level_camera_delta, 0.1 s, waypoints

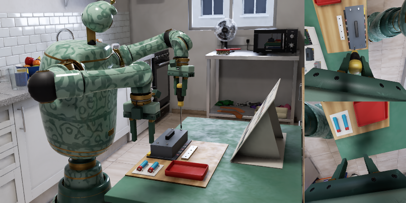R -43 391 1094, 0 100 1, 92 0 -38, 50. L 111 333 1501, -5 100 -6, -75 1 66, 29. Base. Camera 568, -1 24 97, 100 3 0

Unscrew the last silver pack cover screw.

R500500501501500499500 L499500501501570499490 B500500500
